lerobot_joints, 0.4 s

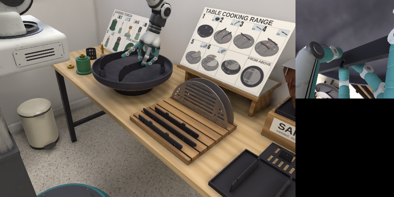R joints -6 58 80 6 63 92, 583 84 141, -37 6 -93, -1 -100 -6, 21, tips 0 -19 146, 104 -34 137, 12 14 146, -12 14 146, -102 -33 138. Torso joints 837. Base. Camera -51 -716 568, 54 65 -53, 77 -63 1
{"j1.pos": -6.3, "j2.pos": 58.3, "j3.pos": 80.2, "j4.pos": 6.5, "j5.pos": 63.0, "j6.pos": 91.8, "grip.pos": 13, "thumb_x.pos": 0.0, "thumb_y.pos": -19.2, "thumb_z.pos": 146.2, "index_x.pos": 104.2, "index_y.pos": -33.8, "index_z.pos": 136.8, "middle_x.pos": 11.7, "middle_y.pos": 13.7, "middle_z.pos": 145.9, "ring_x.pos": -11.5, "ring_y.pos": 13.7, "ring_z.pos": 145.9, "little_x.pos": -102.1, "little_y.pos": -33.0, "little_z.pos": 138.4, "t1.pos": 837.1, "forward.pos": 0.0, "left.pos": 0.0, "turn_left.pos": 0.0}

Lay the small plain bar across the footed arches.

{"j1.pos": -6.3, "j2.pos": 58.3, "j3.pos": 80.2, "j4.pos": 6.5, "j5.pos": 63.0, "j6.pos": 91.8, "grip.pos": 13, "thumb_x.pos": 0.0, "thumb_y.pos": -19.5, "thumb_z.pos": 146.8, "index_x.pos": 113.2, "index_y.pos": -36.6, "index_z.pos": 129.1, "middle_x.pos": 11.6, "middle_y.pos": 14.9, "middle_z.pos": 146.9, "ring_x.pos": -10.8, "ring_y.pos": 14.6, "ring_z.pos": 146.4, "little_x.pos": -112.7, "little_y.pos": -36.8, "little_z.pos": 129.7, "t1.pos": 837.1, "forward.pos": 0.0, "left.pos": 0.0, "turn_left.pos": 0.0}
